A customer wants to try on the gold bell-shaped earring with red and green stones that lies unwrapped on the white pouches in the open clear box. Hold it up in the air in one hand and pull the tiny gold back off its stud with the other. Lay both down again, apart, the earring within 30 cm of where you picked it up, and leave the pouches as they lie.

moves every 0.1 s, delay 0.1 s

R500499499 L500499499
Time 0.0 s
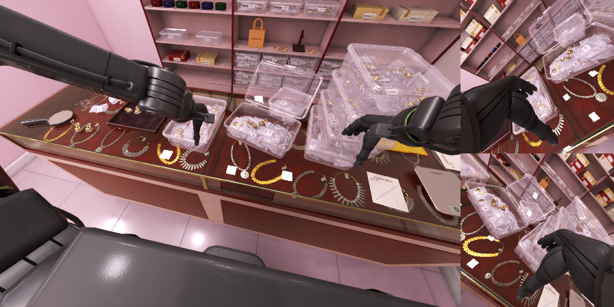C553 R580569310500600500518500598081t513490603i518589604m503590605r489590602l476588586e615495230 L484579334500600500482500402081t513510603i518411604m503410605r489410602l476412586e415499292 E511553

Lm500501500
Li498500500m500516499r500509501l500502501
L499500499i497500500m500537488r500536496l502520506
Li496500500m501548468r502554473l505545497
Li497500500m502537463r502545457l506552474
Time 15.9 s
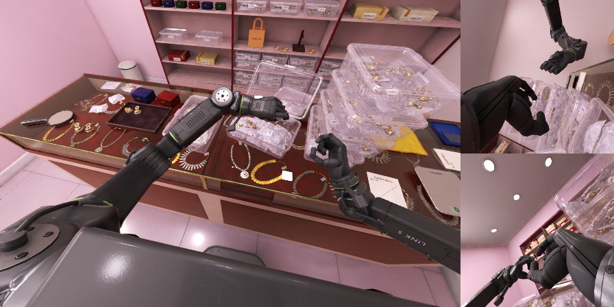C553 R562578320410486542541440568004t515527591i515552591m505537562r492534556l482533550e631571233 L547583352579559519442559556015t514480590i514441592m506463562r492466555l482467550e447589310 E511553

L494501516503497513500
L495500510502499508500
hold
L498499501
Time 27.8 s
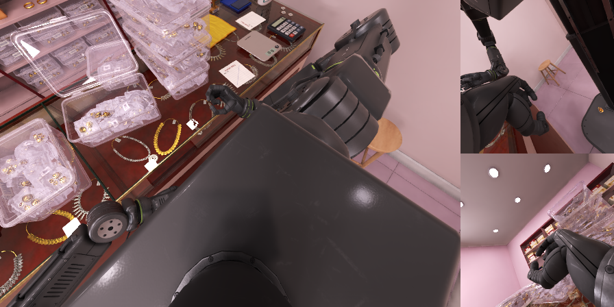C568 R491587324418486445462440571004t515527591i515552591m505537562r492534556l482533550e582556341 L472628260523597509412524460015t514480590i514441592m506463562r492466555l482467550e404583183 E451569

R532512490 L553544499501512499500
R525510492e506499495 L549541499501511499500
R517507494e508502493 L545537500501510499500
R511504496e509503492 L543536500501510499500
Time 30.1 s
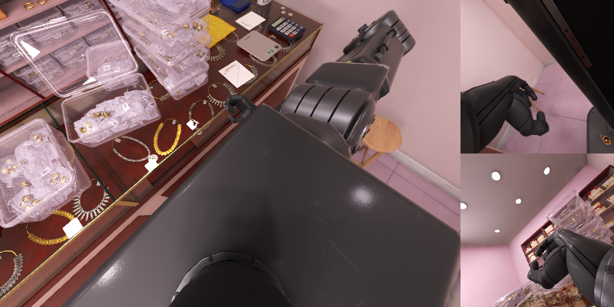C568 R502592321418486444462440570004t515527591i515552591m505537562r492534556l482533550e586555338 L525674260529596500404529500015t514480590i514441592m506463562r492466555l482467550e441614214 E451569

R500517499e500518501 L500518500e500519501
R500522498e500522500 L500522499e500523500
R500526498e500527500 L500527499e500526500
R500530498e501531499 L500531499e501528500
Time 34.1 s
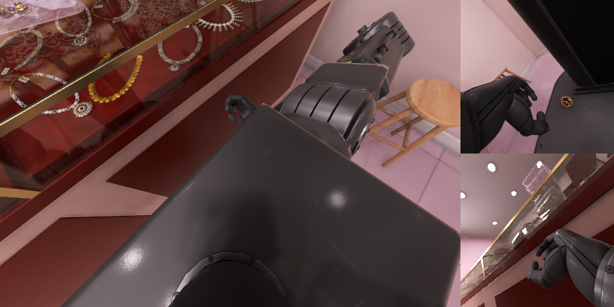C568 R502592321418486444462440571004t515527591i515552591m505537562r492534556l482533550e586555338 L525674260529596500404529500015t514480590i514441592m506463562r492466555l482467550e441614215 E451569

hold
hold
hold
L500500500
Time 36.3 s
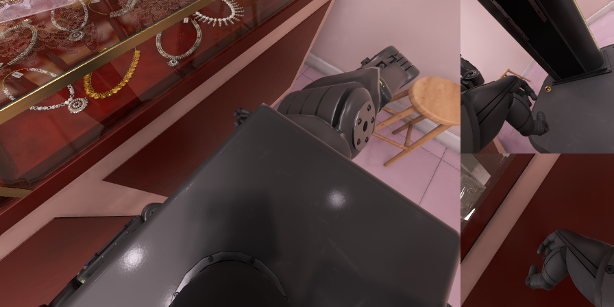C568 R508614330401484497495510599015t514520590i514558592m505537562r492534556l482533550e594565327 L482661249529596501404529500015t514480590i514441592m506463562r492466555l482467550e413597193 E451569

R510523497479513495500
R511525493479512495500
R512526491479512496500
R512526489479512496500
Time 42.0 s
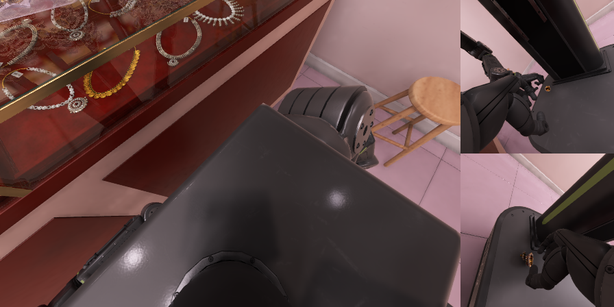C568 R541686256498600504527504404015t514520590i514558592m505537562r492534556l482533550e590598290 L482661249529596500404529500015t514480590i514441592m506463562r492466555l482467550e413597194 E451569

R500502497
R500501499499501499500
hold
hold
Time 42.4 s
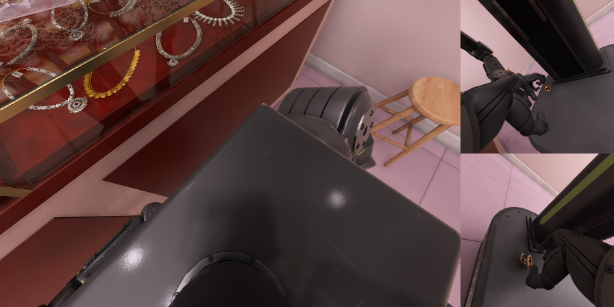C568 R541687254500600500524500403015t514520590i514558592m505537562r492534556l482533550e589599290 L482661249529596500404529500015t514480590i514441592m506463562r492466555l482467550e413597194 E451569

hold
R501499500500498501500
R501499500499495502500
R501499500497491504500
R501499501495488506500
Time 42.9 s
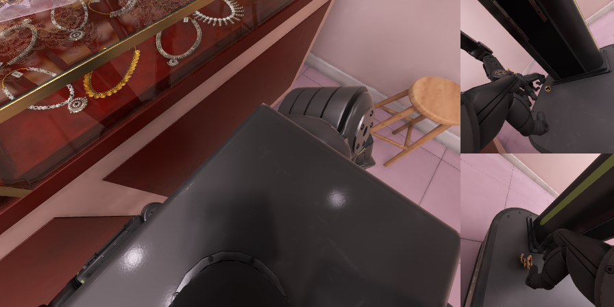C568 R541687254499600499527500404015t514520590i514558592m505537562r492534556l482533550e589599290 L482661249529596500404529500015t514480590i514441592m506463562r492466555l482467550e413597194 E451569

R501499501494485507500
R501499502494483508500
R501498501494482508500
R500498501494482509500
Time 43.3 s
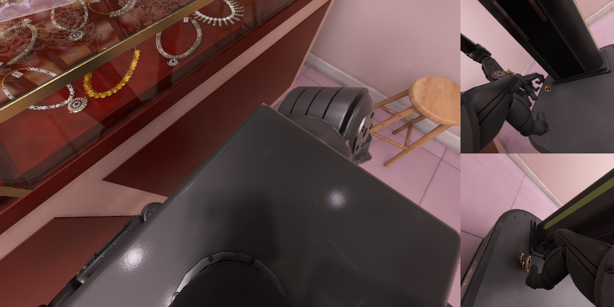C568 R541687254492599492543496410015t514520590i514558592m505537562r492534556l482533550e588599293 L482661249529596500404529500015t514480590i514441592m506463562r492466555l482467550e413597194 E451569

R501498501493483508500e496501508
R500499501494484508500
R501499500495487506500
R500499500496490504500
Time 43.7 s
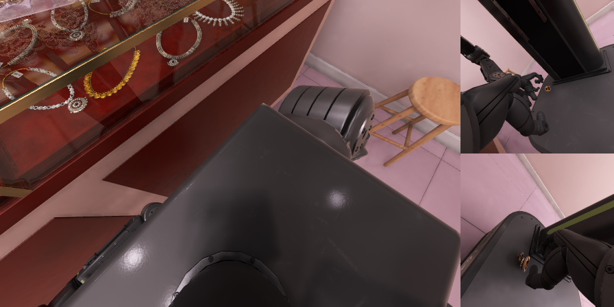C568 R541686254485597483559495420015t514520590i514558592m505537562r492534556l482533550e586600297 L482661249529596500404529500015t514480590i514441592m506463562r492466555l482467550e413597194 E451569

R500499500498494502500
hold
hold
R500500500
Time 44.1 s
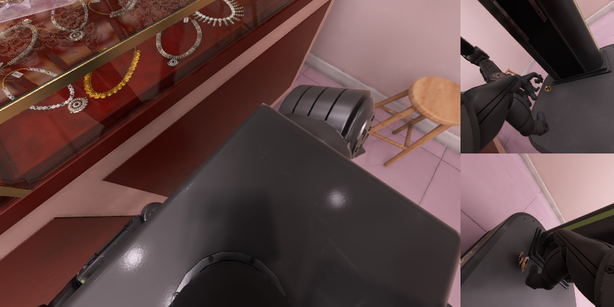C568 R541686254484597480565495424015t514520590i514558592m505537562r492534556l482533550e586600298 L482661249529596500404529500015t514480590i514441592m506463562r492466555l482467550e413597194 E451569

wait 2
Rt500499501i499501502
Rt501495507i499507508
Rt501484513i498519513
Rt502477512i499524510
Rt499475506i500520504
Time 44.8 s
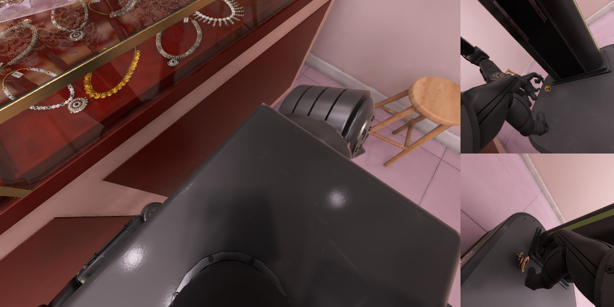C568 R541686254484597480565495424024t514515597i513567600m505537562r492534556l482533550e586600298 L482661249529596500404529500015t514480590i514441592m506463562r492466555l482467550e413597194 E451569

hold
Rt498492499i501506499
Rt498497499
Rt499499500i500502500
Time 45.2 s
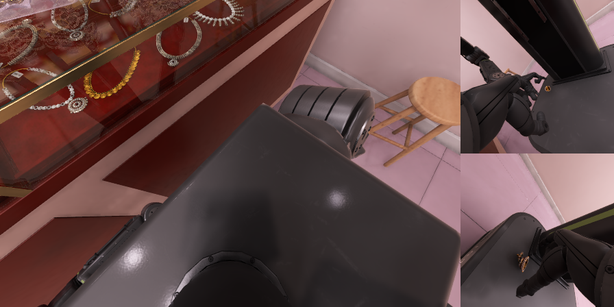C568 R541686254484597480565495424060t513490603i513589604m505537562r492534556l482533550e586600298 L482661249529596500404529500015t514480590i514441592m506463562r492466555l482467550e413597194 E451569

hold
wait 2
Rt500509501i500495501
Rt500511501i500490501
Rt500511501i500489501
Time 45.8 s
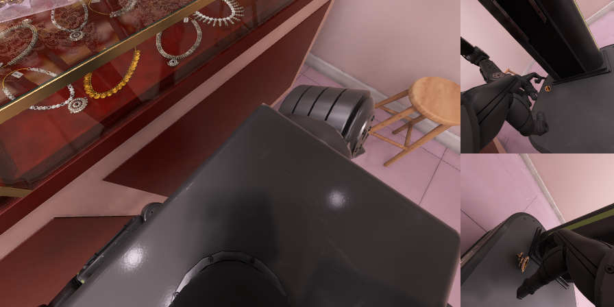C568 R541686254484597480565495424058t512491604i513588604m505537562r492534556l482533550e586600298 L482661249529596500404529500015t514480590i514441592m506463562r492466555l482467550e413597194 E451569

Rt500511500i500488500
Rt500512500i500487500
Rt500509500m500500499r500500499l500500499
Rt500501500i500498500m499500500r500500499
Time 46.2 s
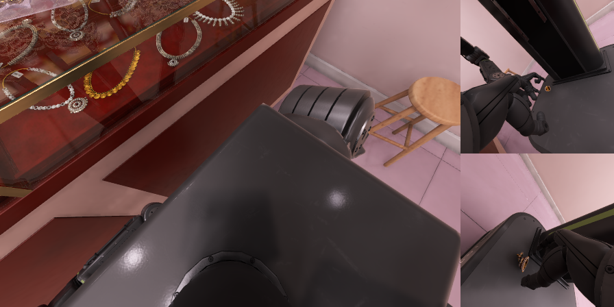C568 R541686254484597480565495424036t512506605i513572605m505537562r492534556l482533550e586600298 L482661249529596500404529500015t514480590i514441592m506463562r492466555l482467550e413597194 E451569

Rt500499500i500499500m500500501r500501500
Rt501513498i501486498m500500499r500500499l500500499
Rt500499500i500498500m501500500r500500501l500500501
Rt500502500i500498500
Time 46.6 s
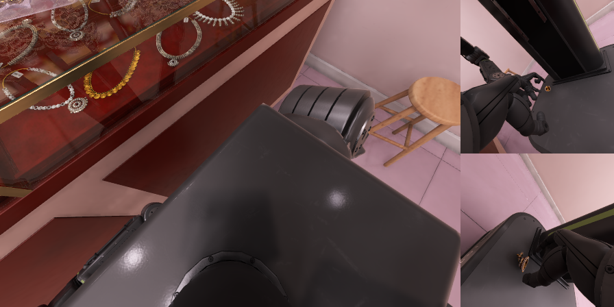C568 R541686254484597480565495424028t513511605i513566605m505537562r492534555l482533549e586600298 L482661249529596500404529500015t514480590i514441592m506463562r492466555l482467550e413597194 E451569

Rt499496500i499507501m500500501r500500501
Rt500499500
hold
hold
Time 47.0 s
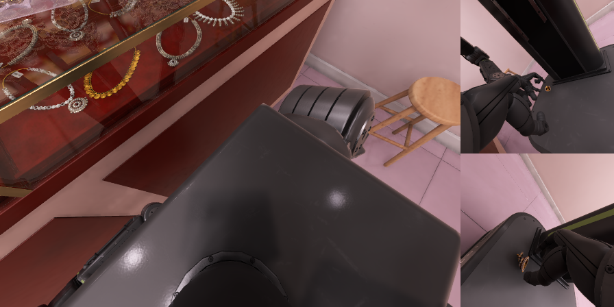C568 R541686254484597480565495424027t512512604i512567605m505536563r492534556l482533550e586600298 L482661249529596500404529500015t514480590i514441592m506463562r492466555l482467550e413597194 E451569

R500501499
R500502499
R500504498
R500505498
R500506497
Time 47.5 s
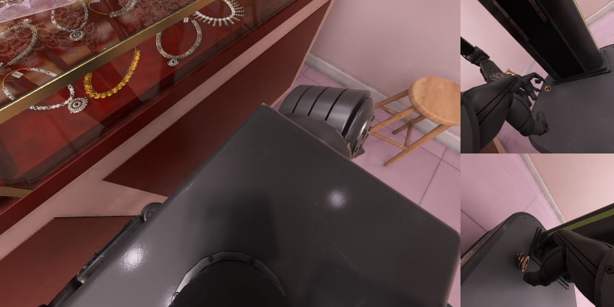C568 R541687254484597480565495424028t512511604i512567605m505537563r492534556l482533550e585600298 L482661249529596500404529500015t514480590i514441592m506463562r492466555l482467550e413597194 E451569

R500507496
R500507496
R500507497
R499507497
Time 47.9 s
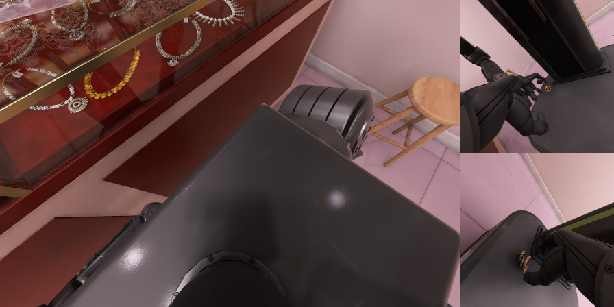C568 R541689253484597480565495424028t512511604i512567605m505537563r492534556l482533550e584601297 L482661249529596500404529500015t514480590i514441592m506463562r492466555l482467550e413597194 E451569

R499507497
R499508497
R499507498
R499507498
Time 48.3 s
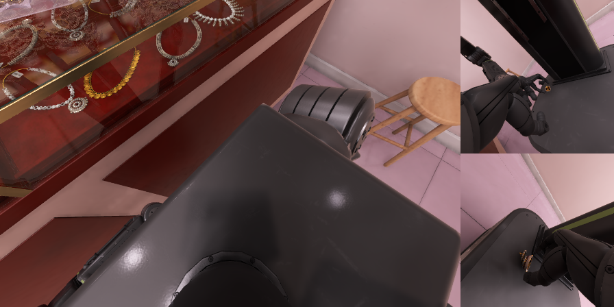C568 R541691252484597480565495424028t512511604i512567605m505537563r492534556l482533550e583603295 L482661249529596500404529500015t514480590i514441592m506463562r492466555l482467550e413597194 E451569

R499506498
R499505498
hold
hold
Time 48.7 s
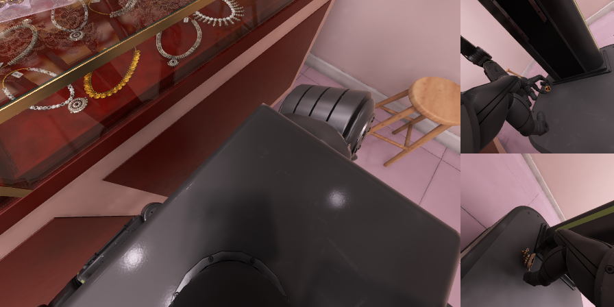C568 R540694252484597480565495424028t512511604i512567605m505537563r492534556l482533550e582604295 L482661249529596500404529500015t514480590i514441592m506463562r492466555l482467550e413597194 E451569

R500501500
hold
hold
hold
Rt500503500i500498500
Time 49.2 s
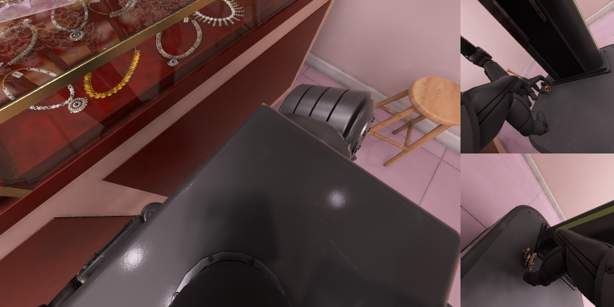C568 R540694252484597480565495424028t512511604i512567605m505537563r492534556l482533550e582604294 L482661249529596500404529500015t514480590i514441592m506463562r492466555l482467550e413597194 E451569

Rt500506500i500495500
hold
Rt500505500i500495500
Rt500504500i500495500
Rt500504500i500495500
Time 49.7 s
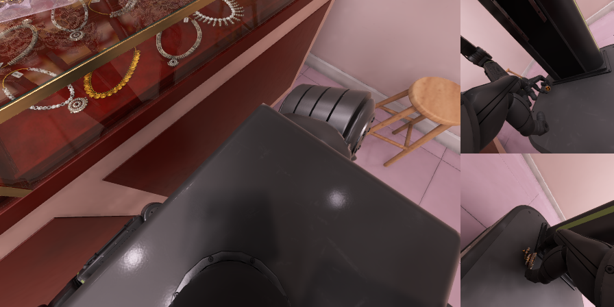C568 R540694252484597480565495424019t513517605i513562605m505537563r492534556l482533550e582604294 L482661249529596500404529500015t514480590i514441592m506463562r492466555l482467550e413597194 E451569

Rt500504500i500494500
Rt500503499i500496499r500500499l500500499
Rt500508498i501492498m500500498r500500498l500500498
Rt501512497i502488497m500500497r500500497l501500498
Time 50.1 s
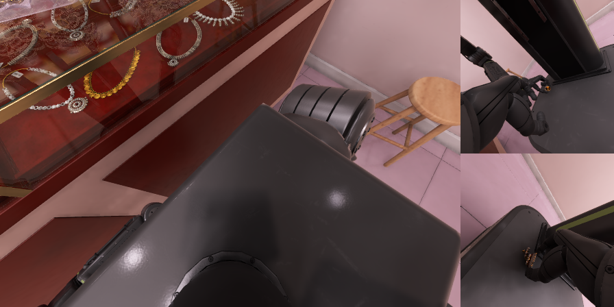C568 R540694252484597480565495424017t513518605i512559606m505537563r492534555l482533550e582604294 L482661249529596500404529500015t514480590i514441592m506463562r492466555l482467550e413597194 E451569

Rl501500498
Rt501513497i501488497m500500497r500500498l501500498
Ri501488497m500500497r500500498
Rr500500498l500500498
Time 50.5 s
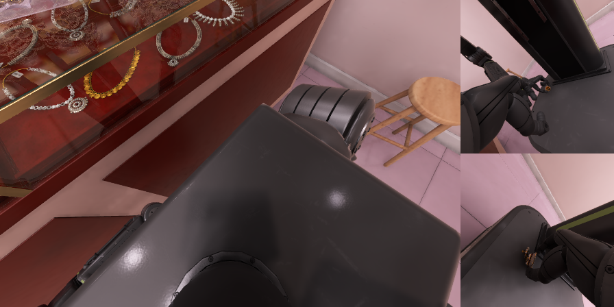C568 R540694252484597480565495424016t513519604i513559605m505537559r492534553l482533547e582604294 L482661249529596500404529500015t514480590i514441592m506463562r492466555l482467550e413597194 E451569

Rm500500497r500500498l500500498
hold
Rm500500497r500500498l500500498
R500499500
R500498500
R501495501m500501498r500501498l500501499
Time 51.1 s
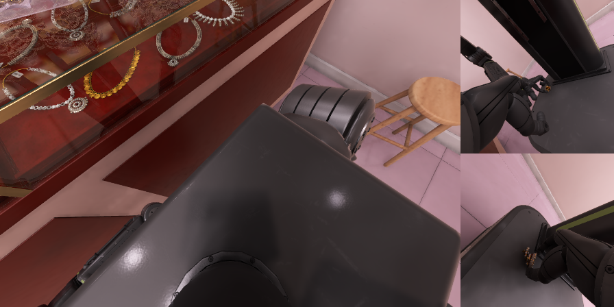C568 R540694252484597480565495424016t513519604i512559605m505537554r492533550l482533545e582604294 L482661249529596500404529500015t514480590i514441592m506463562r492466555l482467550e413597194 E451569

R501492501
R501489503
R500486505
R499483508
